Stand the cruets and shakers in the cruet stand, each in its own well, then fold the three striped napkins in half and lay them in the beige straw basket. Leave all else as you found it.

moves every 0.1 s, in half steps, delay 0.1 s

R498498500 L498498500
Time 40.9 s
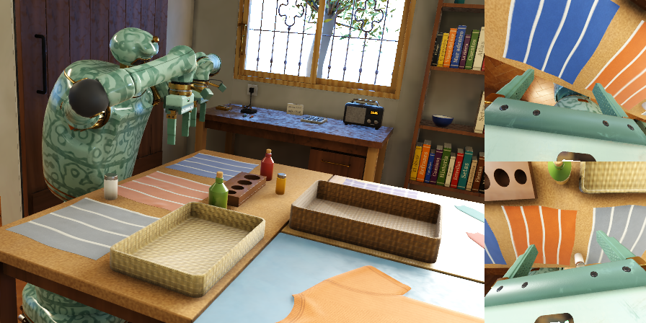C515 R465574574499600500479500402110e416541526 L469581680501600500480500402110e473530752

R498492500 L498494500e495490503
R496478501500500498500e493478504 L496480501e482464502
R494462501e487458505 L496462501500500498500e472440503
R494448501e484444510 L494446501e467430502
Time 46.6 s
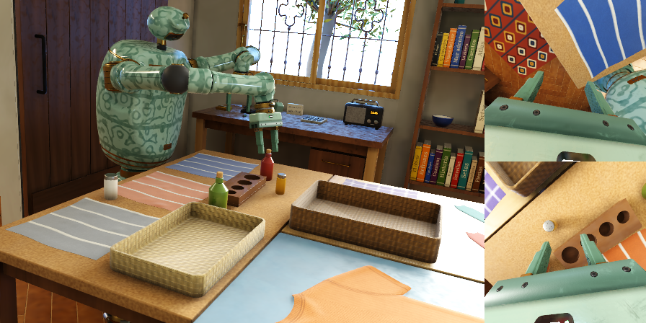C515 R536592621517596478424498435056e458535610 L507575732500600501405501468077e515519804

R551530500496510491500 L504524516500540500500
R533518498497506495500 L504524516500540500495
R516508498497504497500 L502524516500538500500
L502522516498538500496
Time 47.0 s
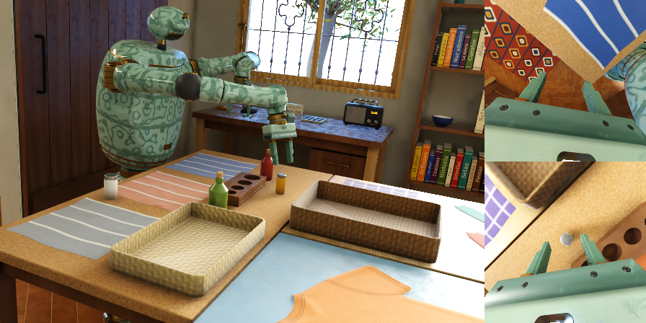C515 R548600621519594473419499441056e467541622 L508581736500600501400500500068e515527809

L504522516500538500500
L504524518500538500495
L503522514500534500500
L501518512500530500500
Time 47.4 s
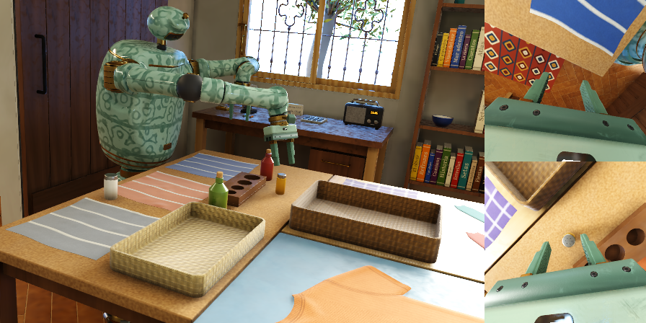C515 R548600621520594472419500442056e467541622 L509586739500600500403500524059e514531811

L500512508500522500500
R498498500 L501506506500514500500
L501502504
hold
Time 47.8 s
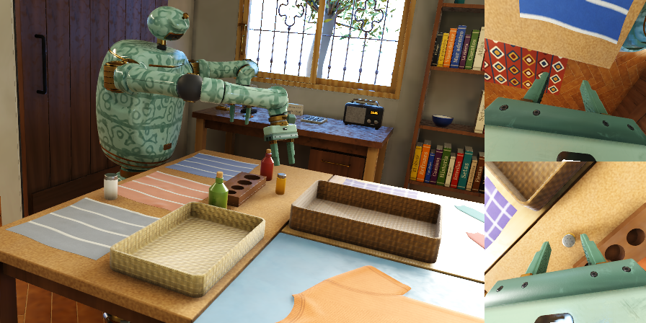C515 R548600621520594472419500442056e467541622 L509589741500600500409499540059e513534813

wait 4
R498498500 L498498500
hold
hold
hold
R500506498
R501518494
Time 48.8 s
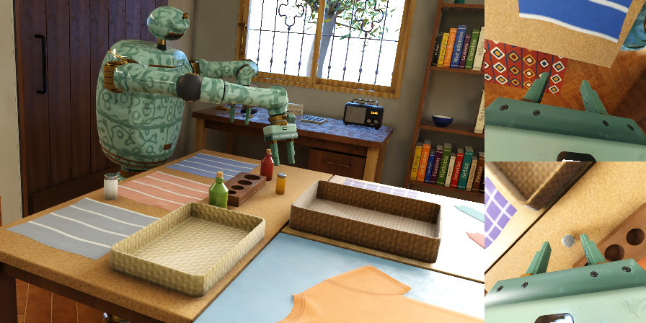C515 R548599621520594472419500442056e466540621 L509589741500600501409500541059e513534814

R502536489
R501550487
R500556490
R499554494
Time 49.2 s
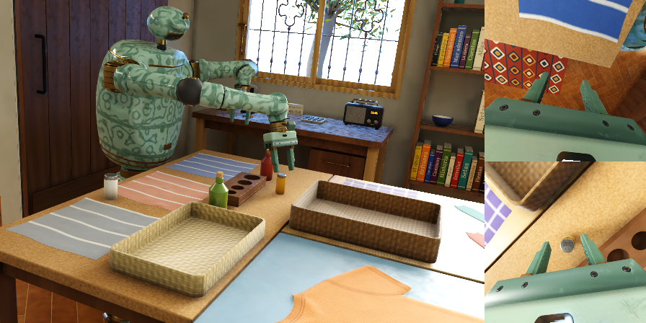C515 R548606619520594472419500442056e467544622 L509589741500600501409500541059e513534814

R500540498
R500526500
R500512500
R498504500
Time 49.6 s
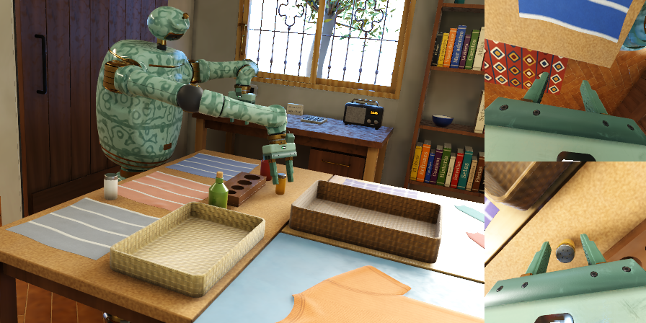C515 R548615618520594472419500442056e467550623 L509589741500600501409500541059e513534814

hold
R498498500500500500467
hold
hold
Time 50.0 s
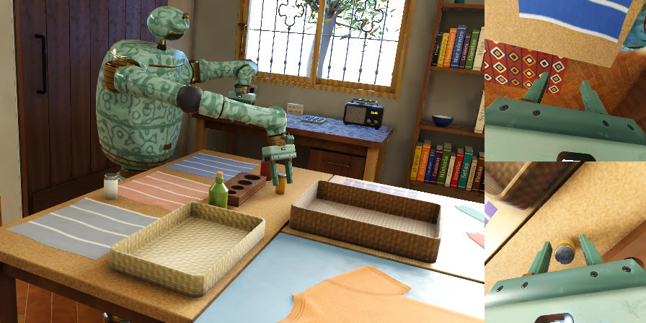C515 R548616618520594472419500442031e467550623 L509589741500600501409500541059e513534814

R500500500
hold
R500500500500500500492
hold
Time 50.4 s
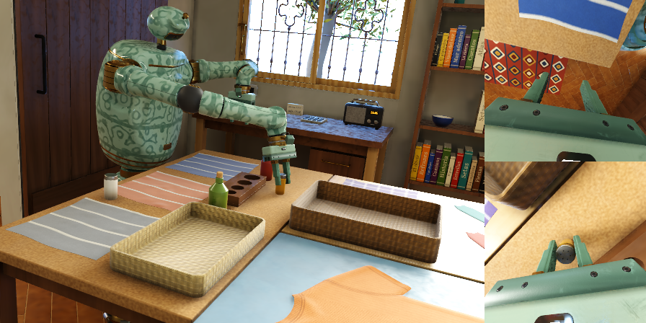C515 R548616618520594472419500442031e467550624 L509589741500600501409500541059e513534814

hold
R498486500e496500493
R498472500
R493452496
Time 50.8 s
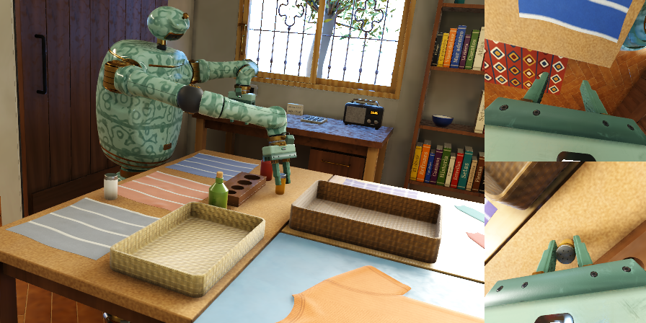C515 R548615618520594472419500442031e467550623 L509589741500600501409500541059e513535814

R485440489
R466442477
R448452465
R428470447
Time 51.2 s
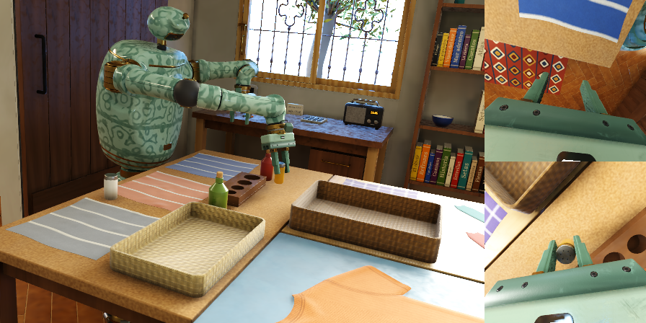C515 R544604615520594472419500441031e461542613 L509589741500600500409500541059e513534814

R411486437
R404496433
R403498431
R406500432
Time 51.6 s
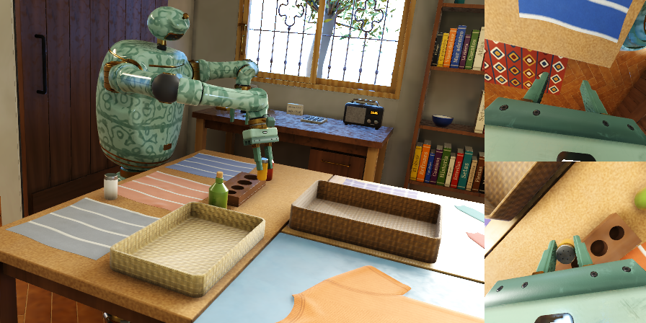C515 R528601604520594472419500441031e448540600 L509589741500600500409500541059e513535814

R411504437
R426508448500500500500
R444512462
R468514477
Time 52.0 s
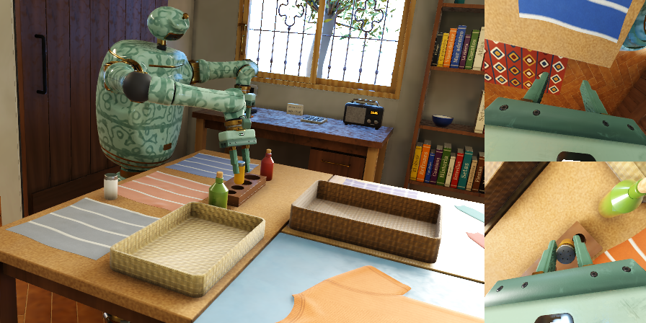C515 R511601591520594472419500441031e430540589 L509589741500600500409500541059e513534814

R485514489
hold
R498502500
R498498500
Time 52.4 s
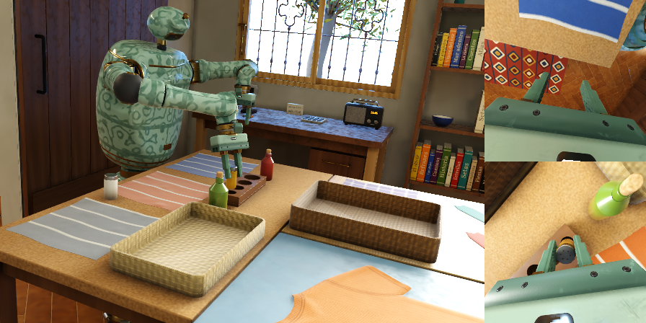C515 R506604588520594472419500441031e425541587 L509589741500600501409500541059e513534814

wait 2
R500500500
hold
R502506500
R502512500
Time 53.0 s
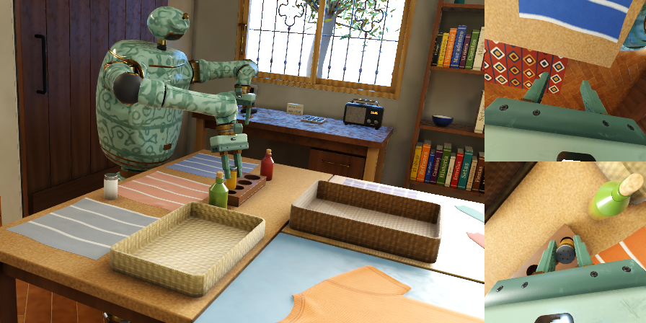C515 R506604588520594472419500441031e425541587 L509589741500600501409500541059e513534814

R502520500
R500526500e502520501
R498530500
R498530500
